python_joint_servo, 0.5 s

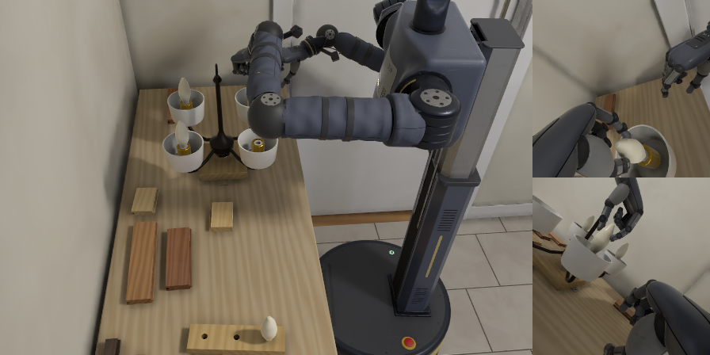R joints -29 24 35 131 79 -55 -41, 393 -324 963, 47 24 -85, 76 38 53, 32, tips 15 14 124, 15 79 126, 6 44 74, -10 40 66, -21 39 60. L joints 91 5 -88 97 68 -63 42, 457 -168 1065, 0 0 -100, -57 82 0, 9, tips 8 -30 124, 25 -63 126, 7 -45 70, -10 -42 62, -22 -41 56. Torso joints 740. Base. Camera 390 1093 1894, 2 -72 -69, -100 -2 0
right.servo_j([-0.508, 0.411, 0.611, 2.280, 1.372, -0.958, -0.712])
right.gripper.move(0.032)
right.move_thumb(0.015, 0.014, 0.124)
right.move_index(0.015, 0.079, 0.126)
right.move_middle(0.006, 0.044, 0.074)
right.move_ring(-0.010, 0.040, 0.066)
right.move_little(-0.021, 0.039, 0.060)
left.servo_j([1.588, 0.093, -1.529, 1.695, 1.183, -1.105, 0.730])
left.gripper.move(0.009)
left.move_thumb(0.008, -0.030, 0.124)
left.move_index(0.025, -0.063, 0.126)
left.move_middle(0.007, -0.045, 0.070)
left.move_ring(-0.010, -0.042, 0.062)
left.move_little(-0.022, -0.041, 0.056)
torso.move(0.740)
base.move(0.000, 0.000, 0.000)

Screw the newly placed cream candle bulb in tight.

right.servo_j([-0.509, 0.410, 0.613, 2.282, 1.373, -0.958, -0.712])
right.move_index(0.015, 0.079, 0.125)
right.move_middle(0.006, 0.044, 0.075)
right.move_little(-0.021, 0.040, 0.060)
left.servo_j([1.587, 0.094, -1.530, 1.698, 1.183, -1.104, 0.728])
left.move_thumb(-0.001, -0.029, 0.124)
left.move_index(0.031, -0.065, 0.125)
left.move_middle(0.007, -0.045, 0.069)
